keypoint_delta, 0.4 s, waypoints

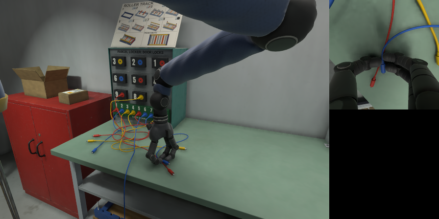R -4 461 703, 5 100 -6, 74 0 68, 4, tips 0 -17 159, 15 5 160, -15 13 161. Base. Camera 464, 0 31 95, 100 -1 0

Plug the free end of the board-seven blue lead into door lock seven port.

R499501499504499503498499497t500514493i500492495m500490495 B500500500
